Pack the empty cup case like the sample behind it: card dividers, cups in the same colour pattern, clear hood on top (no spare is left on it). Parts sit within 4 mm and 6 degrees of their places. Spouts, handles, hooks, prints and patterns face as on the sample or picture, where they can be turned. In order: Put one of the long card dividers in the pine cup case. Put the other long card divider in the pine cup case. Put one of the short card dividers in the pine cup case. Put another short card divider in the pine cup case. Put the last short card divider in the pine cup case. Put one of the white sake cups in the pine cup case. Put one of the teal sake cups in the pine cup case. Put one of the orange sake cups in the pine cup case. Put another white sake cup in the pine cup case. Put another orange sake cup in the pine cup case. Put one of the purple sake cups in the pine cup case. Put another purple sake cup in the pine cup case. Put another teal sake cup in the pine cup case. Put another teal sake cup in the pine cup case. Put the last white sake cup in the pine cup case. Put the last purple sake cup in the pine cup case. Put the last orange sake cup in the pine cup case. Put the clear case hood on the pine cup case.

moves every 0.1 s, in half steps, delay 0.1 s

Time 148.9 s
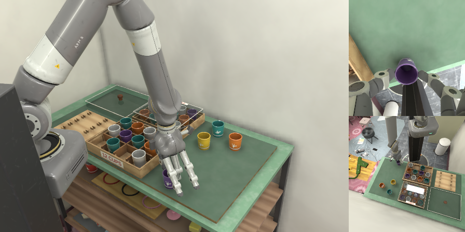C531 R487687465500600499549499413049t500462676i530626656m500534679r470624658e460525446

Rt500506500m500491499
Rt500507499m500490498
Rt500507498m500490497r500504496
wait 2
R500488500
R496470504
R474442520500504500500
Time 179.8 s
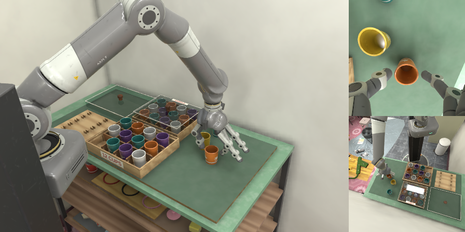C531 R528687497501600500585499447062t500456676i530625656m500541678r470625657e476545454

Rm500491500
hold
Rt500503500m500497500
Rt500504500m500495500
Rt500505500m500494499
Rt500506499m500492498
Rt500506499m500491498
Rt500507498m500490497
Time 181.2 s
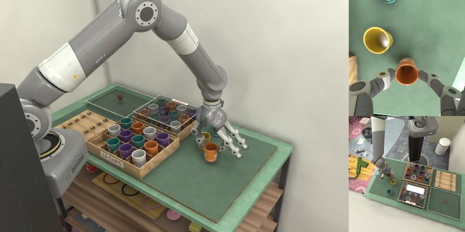C531 R524680498500600500586500449047t500463676i530626656m500534678r470626655e473539453

R406416523498484500500
R382432527498478500500
R375462531500476500500
R373486530500476502500
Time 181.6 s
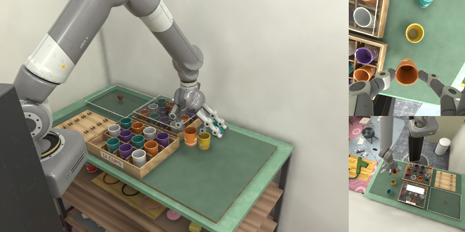C531 R504666503502600500592498460047t500463676i530626656m500534678r470626655e460527452

R373498530498478502500
R373500532498478502500e453478514
R373500530500478502500e457482513
R375500529500478502500e455482517
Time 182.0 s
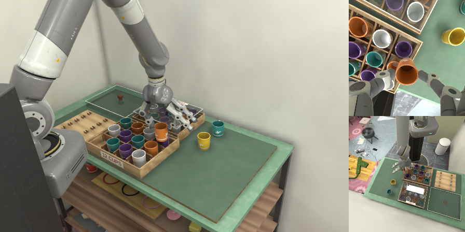C531 R476666510502600500597498477047t500463676i530626656m500534678r470626655e447519456

R373500530500478502500e454486521
R373500530500476502500e454488523
R373500528500476500500e454492523
R375500531500478500500
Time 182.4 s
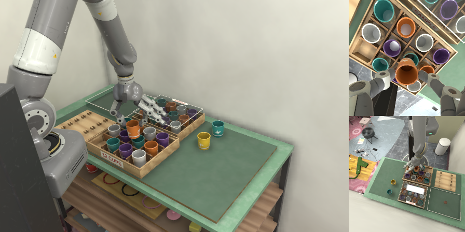C531 R448666516501600500600498494047t500463676i530626656m500534678r470626655e436516460

R375502531500478502500
R381508529500478502500
R408526521500484502500
R439540513500490502500
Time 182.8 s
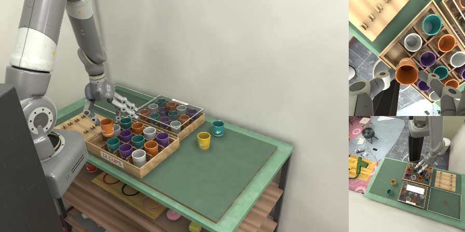C531 R419669523502600500599498512047t500463676i530626656m500534678r470626655e425517470

R471538508502494502500
R492524503
R500510498
hold
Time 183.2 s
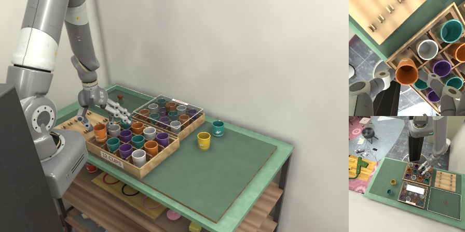C531 R415675524501600500599499515047t500463676i530626656m500534678r470626655e424520475

hold
hold
R500514502
R500530502
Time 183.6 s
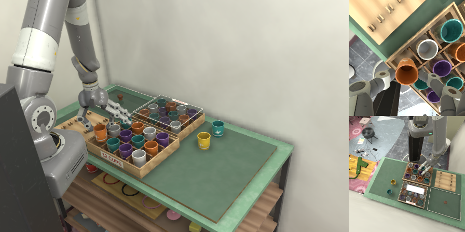C531 R415676524501600500599499514047t500463676i530626656m500534678r470626655e424521476

R500536502
R498534502
R500526500e502518522
R500518500e503512514
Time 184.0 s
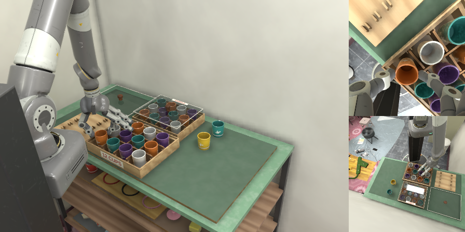C531 R415683525501600500599499514047t500463676i530626656m500534678r470626655e424525482

R500510498e499506508
R500506500e498504506
R500502500e498502502
hold
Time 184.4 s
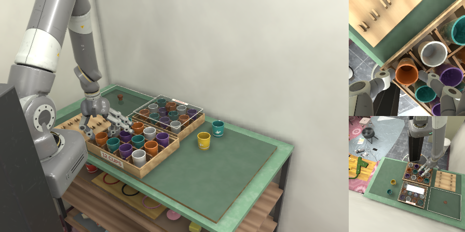C531 R415685525501600500599499514047t500463676i530626656m500534678r470626655e424526484

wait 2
Rt500499500m500499500
Rt500501500m500499500
Rt500499500m500501500
R500498500t500498500m500502500
R500488500t500496500m500504500
R500476502t500492500m500508500
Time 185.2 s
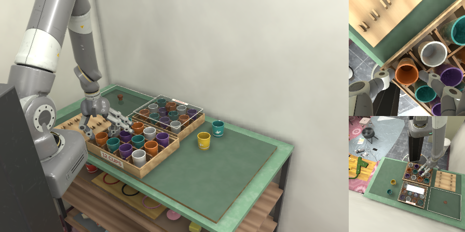C531 R415685525501600500599499514051t500461676i530626656m500536678r470626655e424526483

R501468512t500494500i500499501r500499501
R502468530500498500500m500504500
R505480571500494500500r500499502
R508494605502492500500e521536536
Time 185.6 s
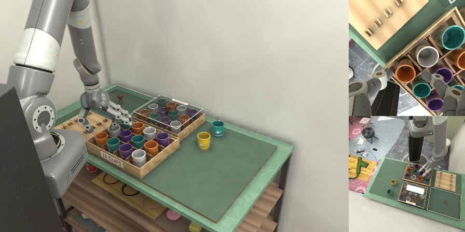C531 R415678530501600501599499515064t500456676i530625656m500543678r470626656e424523480

R509502623502490500500e522548548
R510500629504490500500e516554551
R508500631504490500500e512560553
R508500631504490500500e506564553
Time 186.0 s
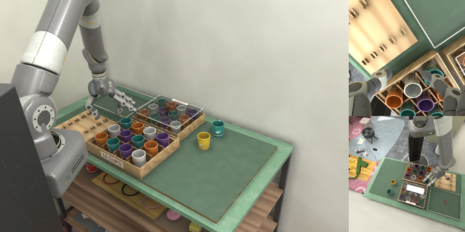C531 R418678561500600502597499524064t500455676i530625656m500543678r470624658e429537493

R508500631504490500500e502570552
R508500629506490500500e498574552
R509500621506492500500e492576550
R509500613504492498500e486580547
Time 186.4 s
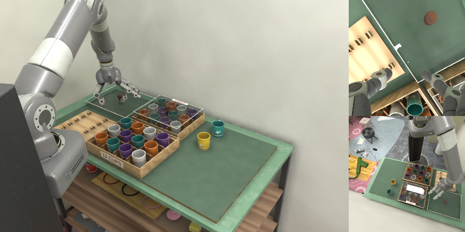C531 R420678589499600504595499531064t500455676i530625656m500543678r470624658e429554505

R507502599504492498500
R506504585504494500500
R506504577506494500500
R505506567
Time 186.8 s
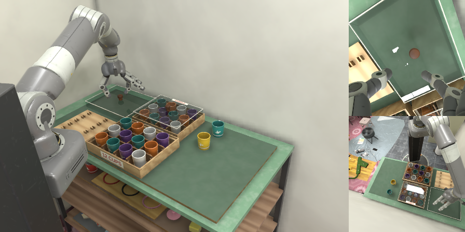C531 R421679609499600506593499536064t500455676i530625656m500543678r470624658e424573514

R504510546504498498500
R502510528502498498500
R501504512502498500500
hold
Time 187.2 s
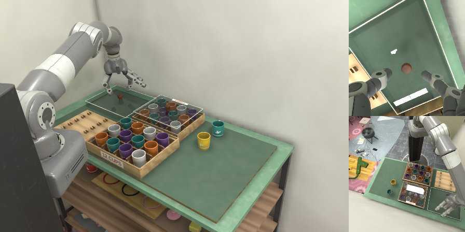C531 R421680616499600506593498537064t500455676i530625656m500543678r470624658e421583517

hold
hold
hold
R500514500
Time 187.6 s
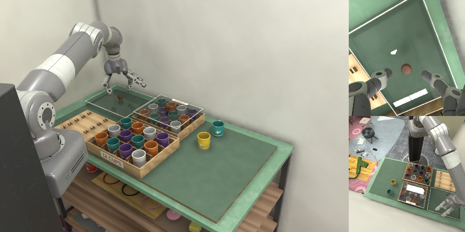C531 R422680616499600507593498538064t500455676i530625656m500543678r470624658e421583517

R500530500
R500534500
R502528500
R502514500
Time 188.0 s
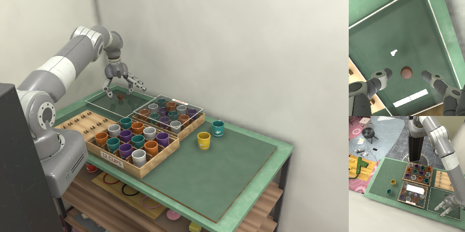C531 R422687616499600507593498537064t500455676i530625656m500543678r470624658e420587517

R500504500
hold
hold
Rt500512500i500501499m500490500r500504496
Rt500514501m500492501
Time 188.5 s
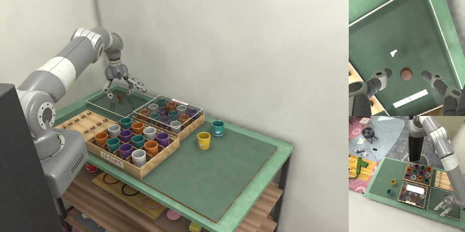C531 R422687616499600507593498537061t500457676i530625656m500541678r470624657e420588517

Rt500514500m500492501
Rt500513499m500492500
Rm500491500
Rm500491499
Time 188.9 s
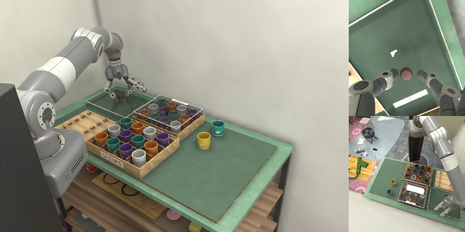C531 R422687616499600507593498537037t500471676i530626656m500532679r470625656e420588517

Rt500503500m500491499
Rt500503500m500493499
Rt500503501
Rt500504501
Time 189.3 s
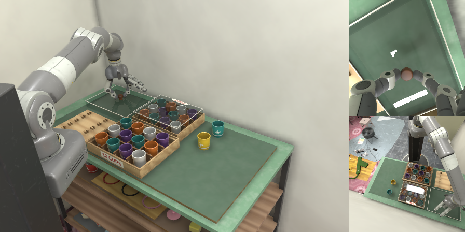C531 R422687616499600507593498538024t500476677i530626656m500523678r470625656e420588517

Rm500496500
Rt500503500m500494499
R500498500t500502498m500492498
R500488500t500501497m500490497
R500472500t500500496m500489496
R500440500
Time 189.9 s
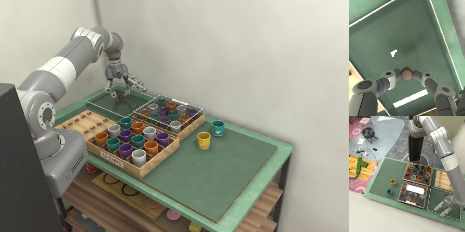C531 R422686616499600507593498538023t500475676i530626656m500521679r470626656e421586517

R502410496
R506398480
R511406459e529400466
R517432439e538400455
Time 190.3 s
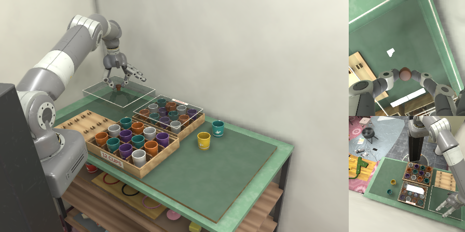C531 R422667614499600508593498537023t500472674i530626656m500518678r470626656e424567512

R522460423e538404447
R523478409e538410443
R526490400
R528496394
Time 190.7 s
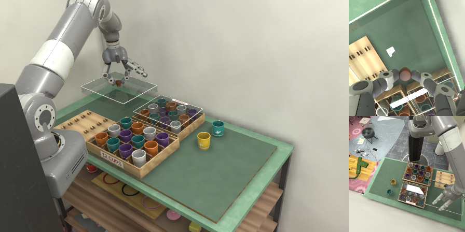C531 R427659596499600508593498537023t500472674i530626656m500518678r470626656e432546499

R530498392
R530498394
R528498394
R528498394e519452437
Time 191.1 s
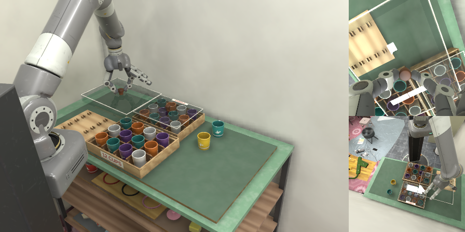C531 R434659572499600508593498538023t500472674i530626656m500518678r470626656e437532484

R528498394e517456435
R530498394e509458436
R530498394e505460436
R528498394e503464438
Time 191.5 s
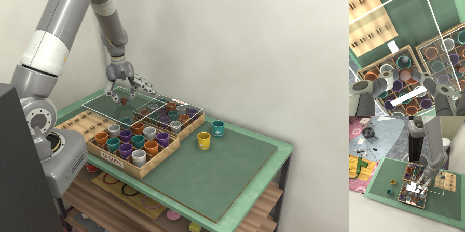C531 R440659551499600508593498538023t500472674i530626656m500518678r470626656e439524472

R530500396e499466438
R527508406e500476450
R520524425e506492472
R512542453e514508501
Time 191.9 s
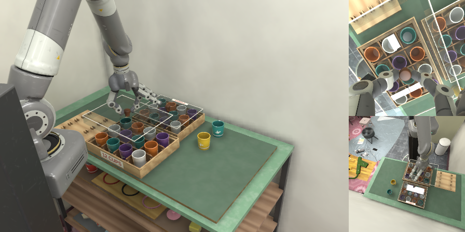C531 R446660528499600508593498537023t500472674i530626656m500518678r470626656e439516459

R506554480e520522528
R502550494e518524533
R500534500e510518525
R498514500
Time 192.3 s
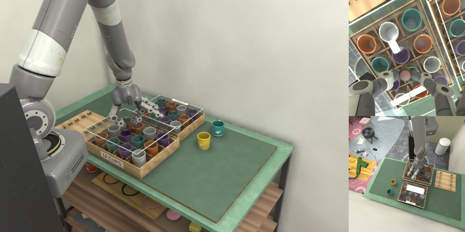C531 R448671522499600507593498538023t500472674i530626656m500518678r470626656e443520462

R500502500
hold
R500498500
hold
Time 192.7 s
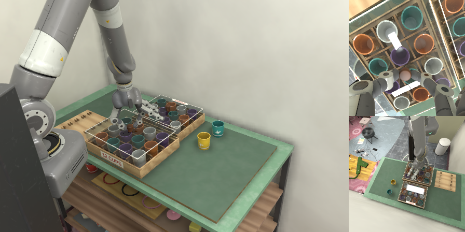C531 R448673522499600507593498538023t500472674i530626656m500518677r470626656e443521464

R500502500500500498500
R502508502500500496500
R502512502500498496500
R502512500
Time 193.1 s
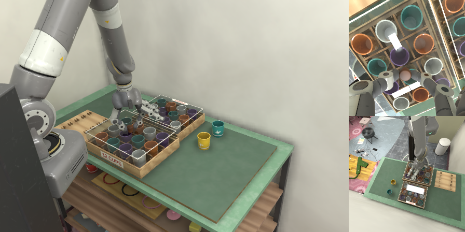C531 R448675522500600507593497538023t500472674i530626656m500518677r470626656e442521465

R500510498500500498500
R500508498
R500504500
R500504500
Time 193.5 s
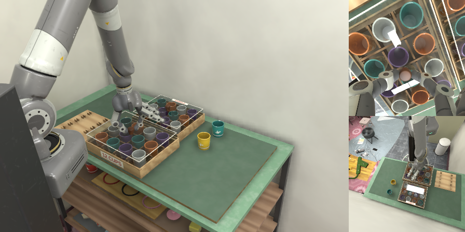C531 R448677522502600507592495538022t500473674i530626656m500518677r470626656e442522468

Rt500505503m500505501
Rt500507503m500507502
Rt500507503m500509502
Rt500507502m500505501
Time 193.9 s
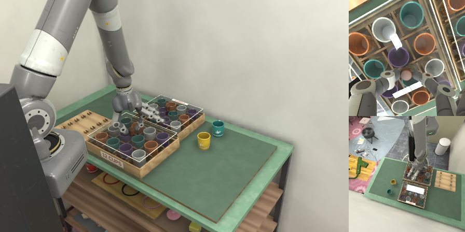C531 R448677522502600507592496538024t500475677i530626656m500523679r470626656e442523468

Rt500497499i500499501m500501499r500499500
R504504502t500491498m500503499
Rt500490497r500501499
Rt500491498i500499501r500502498
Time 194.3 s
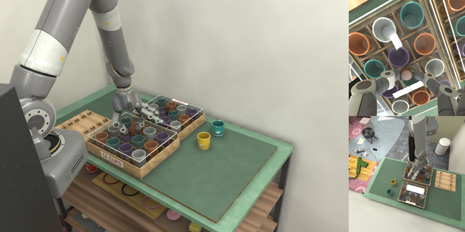C531 R448678522502600507592496538033t500471676i530625656m500527678r470621660e442523468

Rt500497500m500501500
Rt500501501r500504496
hold
Rt500502500
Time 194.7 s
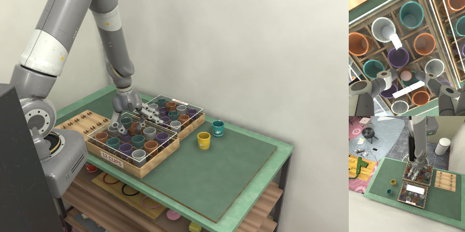C531 R448678522502600507592495538037t500469676i530625657m500529678r470621660e442523468

R500498500
R500486500
R498470500
R492444499
R484418501
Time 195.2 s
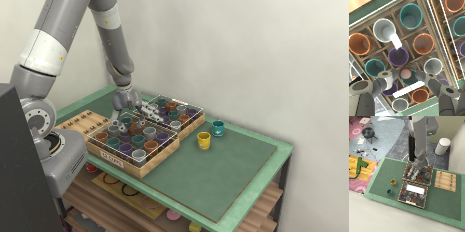C531 R448674522502600507592495538036t500469676i530625657m500529678r470622660e441521466

R462404501498500502500
R440402501496500502500
R428406503494500502500
R422414502494500502500
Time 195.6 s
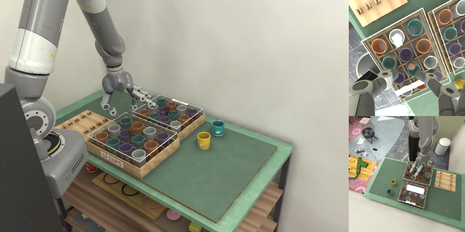C531 R440654522502600507592496538036t500469676i530625657m500529678r470622660e430511453

R420440502494500504500e458482473
R420468502494498504500
R425488504494500502500
R431496505494500502500
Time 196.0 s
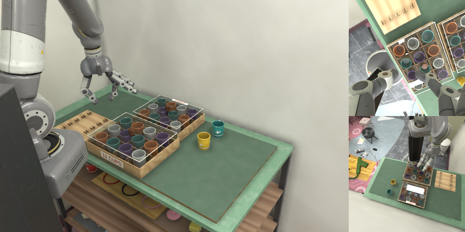C531 R420640523501600502592498538036t500469676i530625657m500529678r470622660e418506447

R452500502
R474500500
R490500499
hold
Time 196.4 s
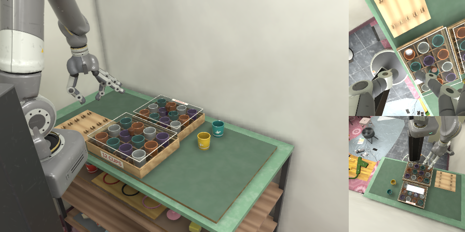C531 R411640523501600500592499538036t500469676i530625657m500529678r470622660e416506449

hold
hold
R500500500
hold
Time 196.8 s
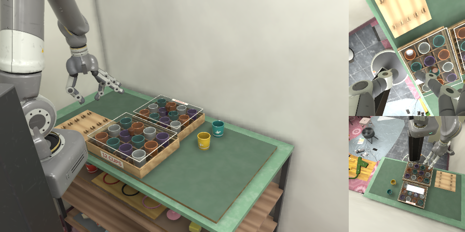C531 R411640523500600500592500538036t500469676i530625657m500529678r470622660e417506449

hold
hold
hold
hold
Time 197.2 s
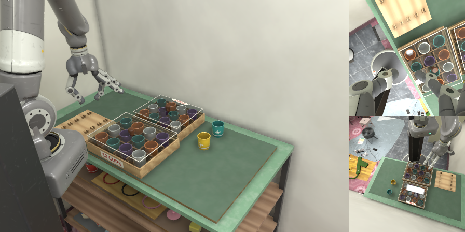C531 R411640523500600500592500538036t500469676i530625657m500529678r470622660e417506449

hold
hold
hold
hold
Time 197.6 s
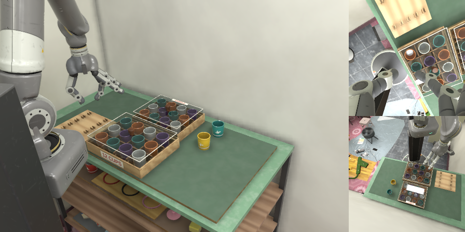C531 R411640523500600500592500538036t500469676i530625657m500529678r470622660e417506449

done
